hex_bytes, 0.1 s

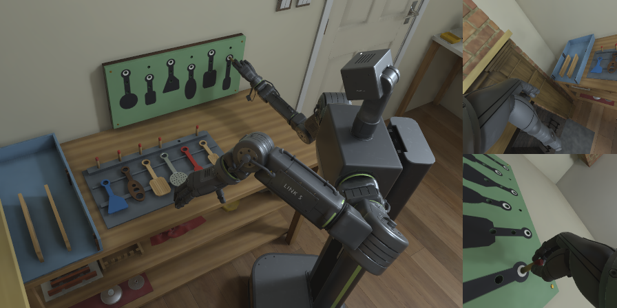R 123 1022 1583, -52 -4 85, -53 -77 -36, 3, tips 13 32 104, 20 48 105, 5 48 105, -9 35 47, -18 35 43. L 4 730 563, 0 100 0, 100 0 1, 81, tips 13 10 103, 18 -89 104, 3 -90 105, -11 -90 102, -24 -88 86. Base. Camera 1276, 7 71 70, 99 -10 0

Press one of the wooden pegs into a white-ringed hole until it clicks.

8027F982F800800800FFF8008008008008008008008008008008008008008008007FC801801800800800000800800800800800800800800800800800800800800800800800800
